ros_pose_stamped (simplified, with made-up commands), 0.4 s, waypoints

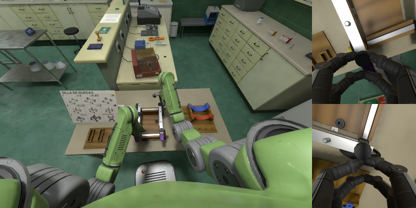R 556 -141 144, 1 -1 -100, 98 22 0, 0, tips 18 -5 141, 18 5 141, -18 5 142, -18 -4 142. L 344 81 146, 0 0 -100, -48 -87 0, 18, tips 19 15 145, 18 -19 146, -18 -5 141, -18 5 141. Base. Head -8 56. Camera 107 -16 821, 55 -7 -83, -14 -99 0
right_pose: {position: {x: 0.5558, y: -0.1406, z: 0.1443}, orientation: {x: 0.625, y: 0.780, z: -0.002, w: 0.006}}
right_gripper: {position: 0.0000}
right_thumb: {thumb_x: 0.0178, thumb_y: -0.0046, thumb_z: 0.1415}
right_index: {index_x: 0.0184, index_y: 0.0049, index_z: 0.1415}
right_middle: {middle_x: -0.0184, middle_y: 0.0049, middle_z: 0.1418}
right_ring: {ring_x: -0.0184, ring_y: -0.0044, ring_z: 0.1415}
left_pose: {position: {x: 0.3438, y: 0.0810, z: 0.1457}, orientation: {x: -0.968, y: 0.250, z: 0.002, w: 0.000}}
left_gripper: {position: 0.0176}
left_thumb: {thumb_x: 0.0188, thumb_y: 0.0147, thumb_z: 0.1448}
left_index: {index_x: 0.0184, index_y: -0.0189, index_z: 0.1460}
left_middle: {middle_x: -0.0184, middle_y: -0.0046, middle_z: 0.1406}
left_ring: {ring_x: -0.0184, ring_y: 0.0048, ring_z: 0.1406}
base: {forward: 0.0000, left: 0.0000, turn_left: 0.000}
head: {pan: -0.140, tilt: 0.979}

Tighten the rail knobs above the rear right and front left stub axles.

right_pose: {position: {x: 0.5541, y: -0.1385, z: 0.1453}, orientation: {x: 0.625, y: 0.780, z: -0.002, w: 0.005}}
right_thumb: {thumb_x: 0.0189, thumb_y: 0.0164, thumb_z: 0.1295}
right_index: {index_x: 0.0184, index_y: -0.0262, index_z: 0.1205}
right_middle: {middle_x: -0.0184, middle_y: -0.0271, middle_z: 0.1195}
right_ring: {ring_x: -0.0184, ring_y: 0.0277, ring_z: 0.1193}
left_pose: {position: {x: 0.3428, y: 0.0828, z: 0.1463}, orientation: {x: -0.968, y: 0.249, z: 0.001, w: -0.002}}
left_gripper: {position: 0.0029}
left_thumb: {thumb_x: 0.0180, thumb_y: -0.0144, thumb_z: 0.1284}
left_index: {index_x: 0.0204, index_y: 0.0280, index_z: 0.1140}
left_middle: {middle_x: -0.0184, middle_y: 0.0256, middle_z: 0.1191}
left_ring: {ring_x: -0.0184, ring_y: -0.0255, ring_z: 0.1192}
base: {forward: -0.0001, left: 0.0002, turn_left: 0.001}
head: {pan: -0.138, tilt: 0.979}
